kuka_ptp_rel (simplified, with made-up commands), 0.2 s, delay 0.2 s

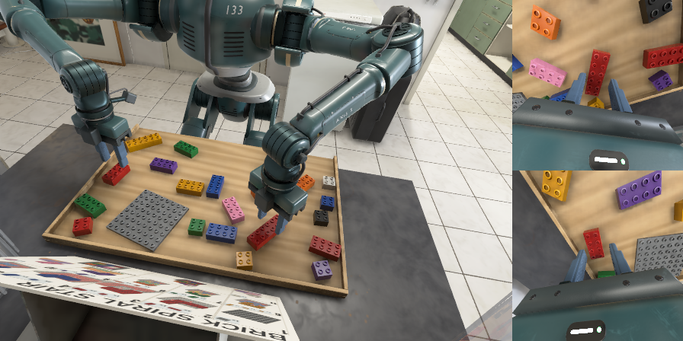R joints 101 35 -109 102 -83 76 -110, 452 -135 72, -1 1 -100, 9 100 1, 42. L joints 108 45 -123 89 104 -70 7, 506 275 62, -1 0 -100, 52 85 0, 42. Torso joints 255. Base. Camera 872 296 549, -71 -13 -69, -25 96 8

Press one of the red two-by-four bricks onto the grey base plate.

R: PTP_REL {A1 -0.54, A2 0.02, A3 0.15, A4 -0.14, A5 -0.43, A6 -0.07, A7 -0.02}
L: PTP_REL {A1 0.51, A2 -0.33, A3 -0.98, A4 -0.05, A5 0.54, A6 0.60, A7 -0.14}
